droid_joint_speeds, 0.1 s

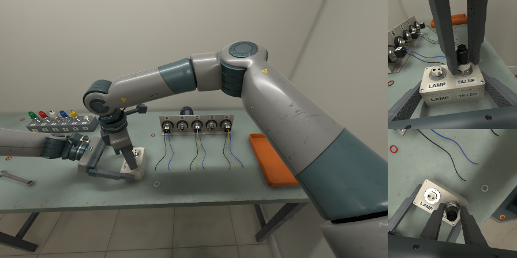R joints 103 -8 -100 89 -77 78 161, 489 189 873, 0 0 -100, -92 -40 0, 37. L joints -65 126 27 109 13 38 -129, 517 199 828, 1 -88 -47, -100 -1 0, 120. Torso joints 589. Base. Head -5 41. Camera 139 -4 1322, 75 -7 -66, -9 -100 0

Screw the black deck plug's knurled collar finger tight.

[-0.11, 0.00, 0.12, -0.02, -0.10, 0.15, -1.98, 0.71, 0.00, 0.00, 0.00, 0.00, 0.00, 0.00, 0.00, 0.14, 0.000, 0.000, 0.000, 0.00, 0.00, 0.00]
